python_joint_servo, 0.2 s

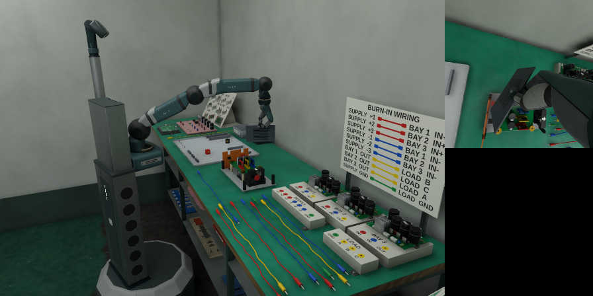R joints 36 54 35 91 16, 580 -343 1042, -37 47 -80, 49 -63 -60, 0, tips 36 62 111, 19 45 119, 5 35 74. Torso joints 581. Base. Camera -613 -1575 1527, 58 75 -33, 79 -62 -3
arm.servo_j([0.622, 0.942, 0.613, 1.587, 0.281])
arm.gripper.move(0.000)
arm.move_thumb(0.036, 0.062, 0.111)
arm.move_index(0.019, 0.045, 0.119)
arm.move_middle(0.005, 0.035, 0.074)
torso.move(0.581)
base.move(0.000, 0.000, 0.000)

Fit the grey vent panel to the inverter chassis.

arm.servo_j([0.621, 0.942, 0.613, 1.587, 0.282])
arm.move_thumb(0.029, 0.062, 0.112)
arm.move_index(0.020, 0.043, 0.118)
base.move(0.000, 0.000, -0.066)
